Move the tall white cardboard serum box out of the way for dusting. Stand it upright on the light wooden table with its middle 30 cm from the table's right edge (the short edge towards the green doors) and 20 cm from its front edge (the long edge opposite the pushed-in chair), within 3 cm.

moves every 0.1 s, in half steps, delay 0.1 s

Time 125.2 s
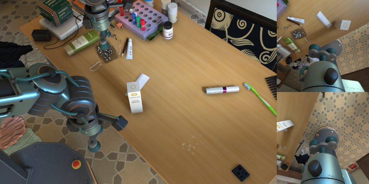C555 R464665331500600500493500400040e410566294 L464661413499600500493500400040e411574452

hold
L506502494
L518508485
L534514472
L547522458501500498500
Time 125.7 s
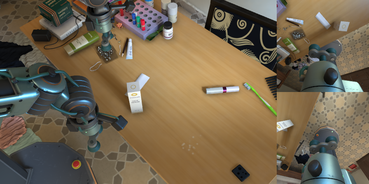C555 R464664331500600500493500400040e410566294 L468662410499600500493500400040e415574449

L558530449
L565538444501500498500
L559546450501500498500
L545552462
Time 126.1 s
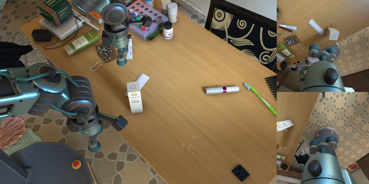C555 R464665331500600500493500400040e410566294 L479669400499600501493501400040e425577440

L526548476501500498500
L514536490
L504522498
hold
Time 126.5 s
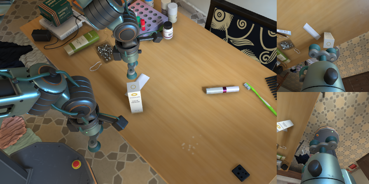C555 R464665331500600500493500400040e410566294 L484678396500600502493502400040e435583433

hold
hold
L500516500500500500460
L498534499
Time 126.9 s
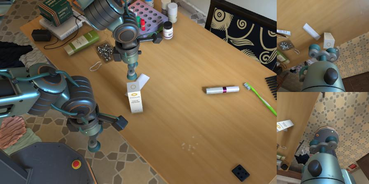C555 R464665331500600500493500400040e411566294 L484679396500600502493502400040e435583433

L498550499
L498554499
L498548499
L498536499e517524506
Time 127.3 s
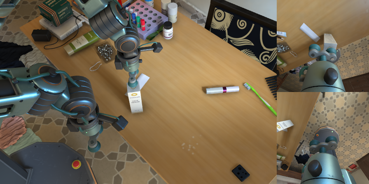C555 R464665331500600500493500400040e411566294 L484689396500600502493502400040e439587432

L498526499
L499516502
hold
L500506500
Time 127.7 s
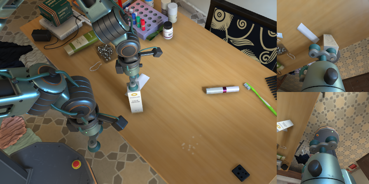C555 R464664331500600500493500400040e411566294 L484694395500600500493500400000e441591434

hold
L500504500
L500502500
L500490500
L504478498
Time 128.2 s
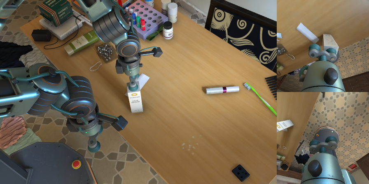C555 R464665331500600500493500400040e411566294 L484694395500600499493499400000e441591435

L516462493
L530454486
L555462475508500498500
L578476466
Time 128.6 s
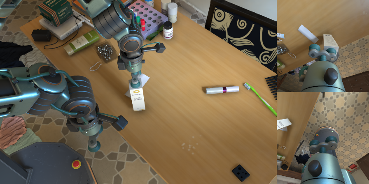C555 R464664331500600500493500400040e411566294 L488686393500600499493499400000e441588430

L591490460507500500500
L594496457
L594500457
L593500459
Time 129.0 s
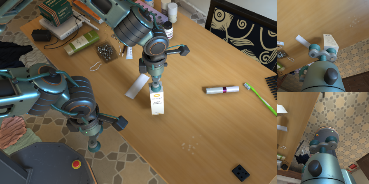C555 R464665331500600500493500400040e411566294 L505684386499600500493500400000e447593417

L590504461
L583512464
L562526472
L539536482
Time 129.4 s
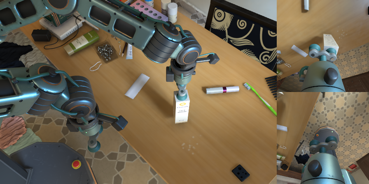C555 R464665331500600500493500400040e411566294 L524685377499600500493500400000e454607398

L521536492
L508530498
L500520500
L497514501507500500500
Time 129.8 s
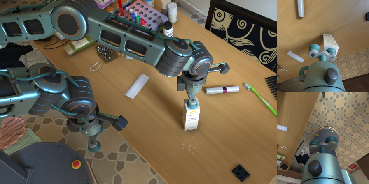C555 R464665331500600500493500400040e411566294 L530692374500600500493500400000e456618392

L499506502510500499500
hold
L499504502507500500500
hold
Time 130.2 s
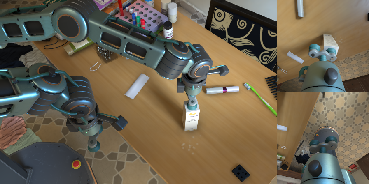C555 R464665331500600500493500400040e411566294 L530693374500600501493501400000e457619392

R500500500 L499504502503500499530
hold
hold
hold
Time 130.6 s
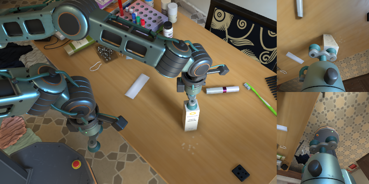C555 R464665331500600500493500400040e411566294 L530694375500600499493500400040e457619393

hold
hold
L498498499
L500492500
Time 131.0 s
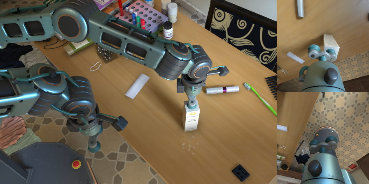C555 R464665331500600500493500400040e411566294 L530694374500600502493502400040e456619392

L500482500
L500464500
L498448499
L498434499
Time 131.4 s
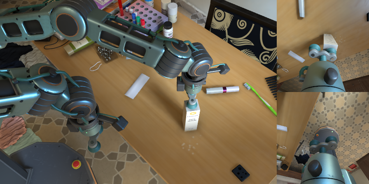C555 R464665331500600500493500400040e411566294 L530689374501600502493502400040e455615391

L501432498
L501444498
L498464499
L500480500
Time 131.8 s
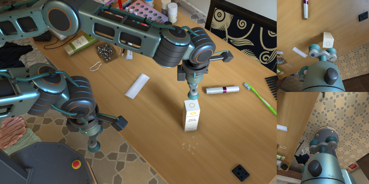C555 R464665331500600500493500400040e411566294 L530677374501600502493502400040e453611390

hold
L500500500
hold
hold
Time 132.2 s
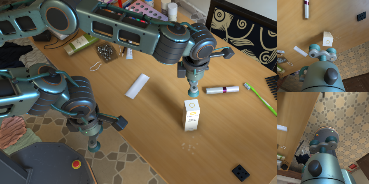C555 R464665331500600500493500400040e411566294 L530675374500600502493502400040e453610390

hold
hold
hold
hold
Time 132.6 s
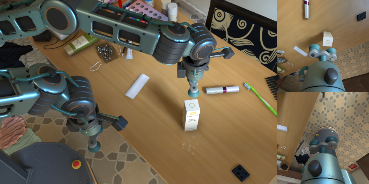C555 R464665331500600500493500400040e411566294 L530675374500600502493502400040e453610389

hold
hold
hold
hold
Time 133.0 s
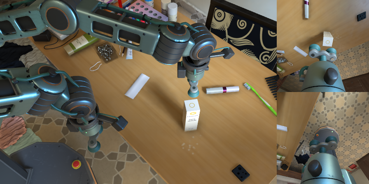C555 R464665331500600500493500400040e411566294 L530675374500600502493502400040e453610389

done
